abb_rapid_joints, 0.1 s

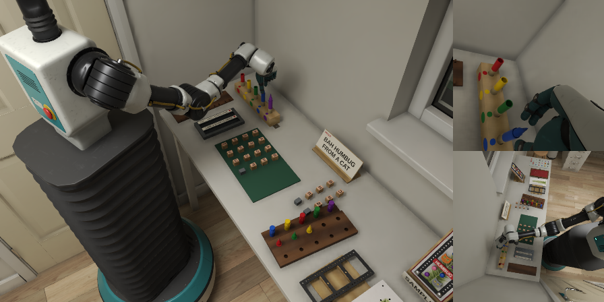R joints 42 -2 56 17 -64 -32, 653 -163 904, 3 -1 -100, 87 49 2, 28, tips 15 25 125, 23 68 125, 6 69 125, -10 41 58, -22 39 53. Torso joints 439. Base. Camera -331 -870 1850, 49 47 -74, 64 -77 -7
MoveAbsJ [42.0,-1.7,56.0,17.0,-63.8,-32.2], vmax, fine, tool0;
g_MoveTo 28.2;
Set_thumb [14.8,25.2,124.6];
Set_index [23.5,68.2,125.3];
Set_middle [5.8,68.6,125.2];
Set_ring [-10.1,40.9,58.4];
Set_little [-21.6,39.1,53.2];
Set_torso [439.4];
Set_base [0.0,0.0,0.0];

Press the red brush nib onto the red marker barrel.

MoveAbsJ [38.8,0.6,68.2,19.5,-73.6,-32.4], vmax, fine, tool0;
g_MoveTo 31.6;
Set_thumb [14.8,23.7,124.6];
Set_index [23.4,69.9,125.3];
Set_middle [5.8,70.1,125.2];
Set_ring [-10.1,41.2,61.9];
Set_little [-21.0,39.0,56.2];
